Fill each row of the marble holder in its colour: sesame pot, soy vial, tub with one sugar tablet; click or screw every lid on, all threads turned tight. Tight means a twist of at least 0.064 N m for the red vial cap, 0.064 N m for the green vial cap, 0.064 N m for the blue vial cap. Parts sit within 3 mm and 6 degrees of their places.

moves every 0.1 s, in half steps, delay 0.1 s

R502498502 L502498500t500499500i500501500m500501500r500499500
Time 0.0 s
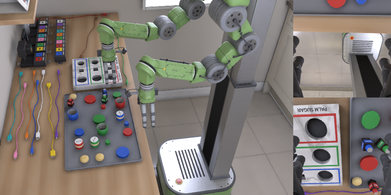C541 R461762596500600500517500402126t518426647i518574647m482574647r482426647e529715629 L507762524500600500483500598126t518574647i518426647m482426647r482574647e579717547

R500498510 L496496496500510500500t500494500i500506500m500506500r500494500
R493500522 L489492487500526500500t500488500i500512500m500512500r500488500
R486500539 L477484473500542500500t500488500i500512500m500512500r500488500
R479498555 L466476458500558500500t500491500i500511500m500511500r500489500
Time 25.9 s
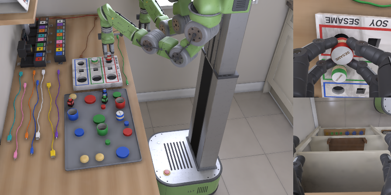C541 R505790742500600500518500402126t518426647i518574647m482574647r482426647e540741674 L455771648500600499521499402012t519513646i518486645m482486645r482515645e515719601

hold
L502498498
hold
hold
hold
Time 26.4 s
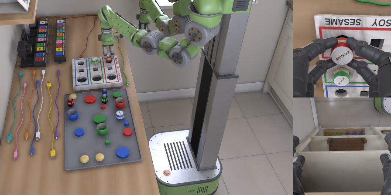C541 R505790742500600500518500402126t518426647i518574647m482574647r482426647e540741674 L455772648500600500518500402012t519513646i518486645m482486645r482515645e515720601

L502498496i501514495m501514495r501486495
hold
L504498496
hold
hold
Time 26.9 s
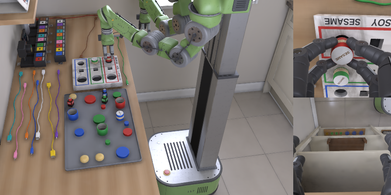C541 R505790742500600500518500402126t518426647i518574647m482574647r482426647e540741674 L455772648500600500518500402012t519513646i518486646m482486646r482515646e516721601

hold
L500502498i501514494m501515494r501486494
L500506500i501514494m501515494r501486494
L502512500i501514494m501514494r501486494
L502516498i501513494m501514494r501486494
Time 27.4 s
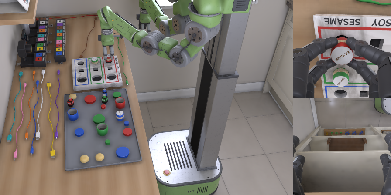C541 R505790742500600500518500402126t518426647i518574647m482574647r482426647e540741674 L455773648500600500518500402012t519513646i518486646m482486646r482515646e515721601

L502516498t499490496i501513495m501514495r501486495
L502514498i501513495m501514495r501486495
L502510498i501513495m501514495r501486495
L502508498i501513495m501515494r501486494
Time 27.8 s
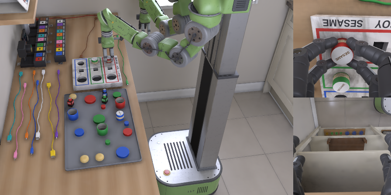C541 R505790742500600500518500402126t518426647i518574647m482574647r482426647e540741674 L455777648500600500518500402012t519513646i518486646m482485646r482515646e516722601

Li501514495m501515494r501486494
L504502498i501513495m501515494r501486494
Li501514495m501515494r501487495
Li501514495m501515494r501487495
Lt499493497i501510496m501511496r501490496
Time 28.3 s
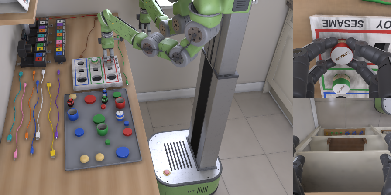C541 R505790742500600500518500402126t518426647i518574647m482574647r482426647e540741674 L455777648500600500518500402012t518514646i518485646m482485646r482515646e516723601

Lt500498499i500504499m500504499r500496499
Lt500501500i500499500m500499500r500501500
Lt500501500i500499500m500499500r500501500
Lt500502500i500498500m500498500r500502500
Lt500502500i500498500m500498500r500502500
L504500498t500506500i500494500m500494500r500506500
Lt500514500i500487500m500487500r500513500
Li500487500m500486500r500513500
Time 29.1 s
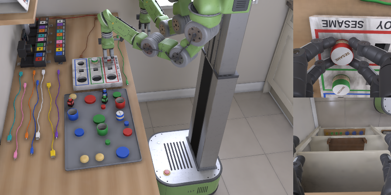C541 R505790742500600500518500402126t518426647i518574647m482574647r482426647e540741674 L455778648500600500518500402022t519519646i518481646m482480646r482519646e516723601

L502498498m500490500
Lt500504500m500496500
hold
L502496498
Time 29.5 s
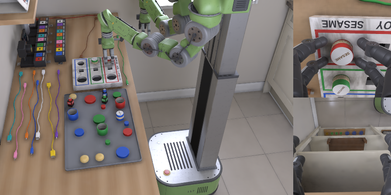C541 R505790742500600500518500402126t518426647i518574647m482574647r482426647e540741674 L455778648500600500518500402045t519531646i518469646m482469646r482531646e516723601

L502486498
L502476496500502500500
L495466484500504500500
L486462465500506500500
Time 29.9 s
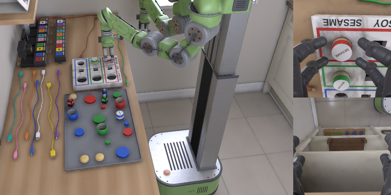C541 R505790742500600500518500402126t518426647i518574647m482574647r482426647e540741674 L454774647500600500517500401046t519531646i518469646m482469646r482531646e516722601

L473470439500508500500
L462484414500512500500
L455494402500514500500
L455496402500512500500
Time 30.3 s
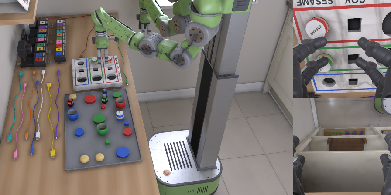C541 R505790742500600500518500402126t518426647i518574647m482574647r482426647e540741674 L447769633500600500510500400046t519531646i518469646m482469646r482531646e513720595

L455496402500512500500
L455496402498514502500
L455498402498514502500
L457498402500512500500
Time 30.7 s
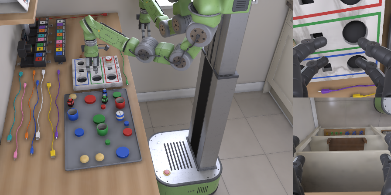C541 R505790742500600500518500402126t518426647i518574647m482574647r482426647e540741674 L435769609500600500499500400046t519531646i518469646m482469646r482531646e507721584

L454496404500512500500
L455498402500512502500
L455496402500512502500
L457496402498512502500
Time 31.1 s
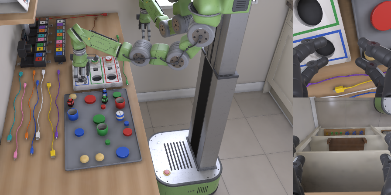C541 R505790742500600500518500402126t518426647i518574647m482574647r482426647e540741674 L426769591500600501491501400046t519531646i518469646m482469646r482531646e501719578

L457496402498512502500
L456496406500514502500
L462496418500514502500
L471498435500512502500
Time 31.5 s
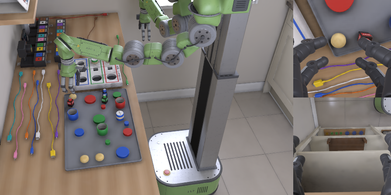C541 R505790742500600500518500402126t518426647i518574647m482574647r482426647e540741674 L416768571500600500481500402046t519531646i518469646m482469646r482531646e493715568

L480498455500510502500
L487496469498506502500
Re500498500 L497498486e492500494
L502498494500502500500
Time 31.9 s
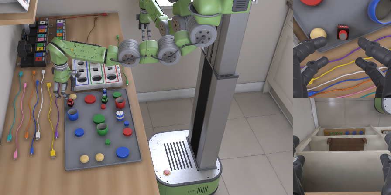C541 R505790742500600500518500402126t518426647i518574647m482574647r482426647e540741674 L411768562500600500475500403046t519531646i518469646m482469646r482531646e488711563

hold
hold
hold
hold
hold
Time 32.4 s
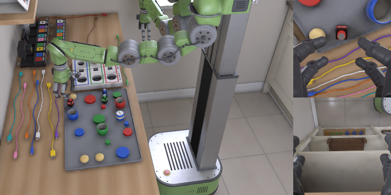C541 R505790742500600500518500402126t518426647i518574647m482574647r482426647e540741674 L411768562500600500474500403046t519531646i518469646m482469646r482531646e488711563

L502500500
hold
L504498500
hold
hold
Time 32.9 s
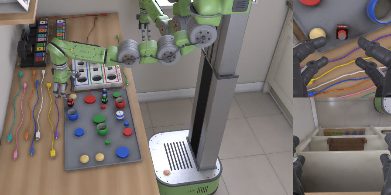C541 R505790742500600500518500402126t518426647i518574647m482574647r482426647e540741674 L411768562500600500474500403046t519531646i518469646m482469646r482531646e488711563

L502528500t500496500i500505500m500505500r500495500
L502556500t500490500i500510500m500511500r500489500
L504558500500502500500t500489500i500511500m500512500r500489500
Re498510502 L504540498500502502500t500489500i500511500m500511500r500489500e500506500
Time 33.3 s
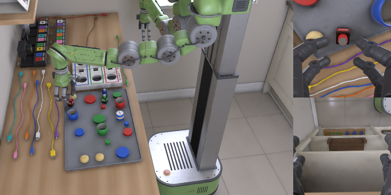C541 R505790742500600500518500402126t518426647i518574647m482574647r482426647e540741674 L411777563501600500473500404030t519523646i518476646m482477646r482523646e488713563

L502524498t500498500i500504499m500505499r500496499
L504510498t500491497i500515495m500515495r500484495
Lt500482493i500527488m500526488r500474488
L504500498t500476489i500532484m500531483r500469484
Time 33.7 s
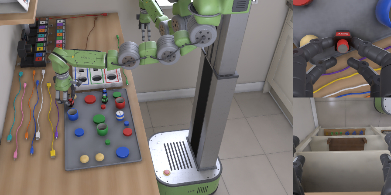C541 R505790742500600500518500402126t518426647i518574647m482574647r482426647e540742675 L411781562500600500473500404019t519518646i518483645m482492642r482508642e489714563

Li500530485m500521488r500479488
Lt500479491i500529486m500518491r500482491
Lt500481492i500527488m500515493r500485493
Lt500482493i500525489m500514494r500486494
